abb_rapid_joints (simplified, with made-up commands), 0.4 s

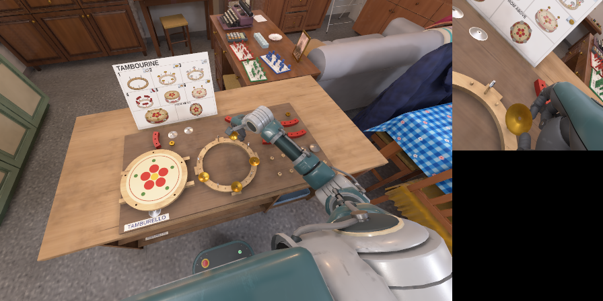R joints 20 37 -26 101 31 -66 19, 559 -195 73, 0 0 -100, 98 18 0, 11, tips 17 28 107, 18 63 107, 6 45 65, -10 43 58, -22 42 52. Torso joints 773. Base. Camera 120 -22 680, 52 -14 -84, -27 -96 0
MoveAbsJ [19.9,36.9,-26.0,101.1,30.6,-66.4,19.2], v10, fine, tool0;
g_MoveTo 11.2;
Set_thumb [16.9,27.9,107.0];
Set_index [18.0,63.2,106.6];
Set_middle [6.2,44.9,64.5];
Set_ring [-10.1,42.6,57.6];
Set_little [-21.8,41.8,51.6];
Set_torso [773.1];
Set_base [0.0,0.0,0.0];

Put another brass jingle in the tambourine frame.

MoveAbsJ [22.2,37.9,-25.1,104.0,32.5,-71.0,19.8], v80, fine, tool0;
g_MoveTo 30.3;
Set_thumb [15.2,15.4,107.6];
Set_index [15.4,79.3,108.7];
Set_middle [6.2,44.5,71.4];
Set_ring [-10.1,42.3,62.2];
Set_little [-21.8,39.8,56.6];
Set_base [-0.1,0.1,0.0];
